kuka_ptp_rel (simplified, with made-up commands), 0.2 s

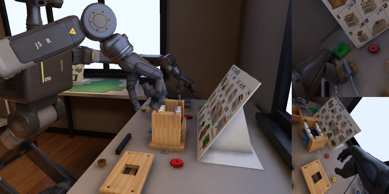R joints 92 53 -67 91 85 -73 5, 574 -251 221, 0 0 -100, 85 53 0, 26, tips 15 26 125, 24 67 125, 6 67 125, -10 40 66, -21 39 59. L joints 82 53 -77 76 65 -56 27, 643 362 74, 0 0 -100, -100 0 0, 41, tips 15 -8 124, 15 -85 125, 6 -43 74, -10 -40 66, -22 -39 60. Torso joints 226. Base. Camera 699 -708 377, -25 93 -28, 97 25 -2

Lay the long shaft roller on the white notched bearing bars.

R: GRIP(26.0)
L: PTP_REL {A1 -1.59, A2 -0.31, A3 -0.17, A4 -0.34, A5 -0.95, A6 1.60, A7 0.57}
L: GRIP(41.3)
